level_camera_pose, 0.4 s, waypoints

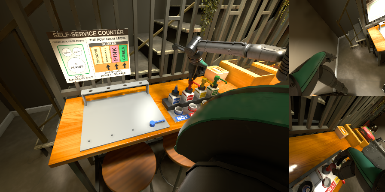R 274 333 633, 0 100 0, 71 0 70, 13, tips 15 33 124, 24 61 126, 6 61 126, -10 40 66, -21 39 60. L -492 -13 -126, 0 100 0, 71 0 -71, 96, tips 15 12 123, 21 -106 124, 4 -106 125, -13 -107 122, -28 -104 102. Base. Head -45 36. Camera 524, 0 59 81, 100 -1 0
R568583408500600500571500570013t500500500i500500500m500500500r500500500l500500500 L377497218500600500571500429096t500500500i500500500m500500500r500500500l500500500 B500500500 E500500

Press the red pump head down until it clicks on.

R568583408500600500571500570000t500507499i500494499m500494499r500500499l501500499 L377497219
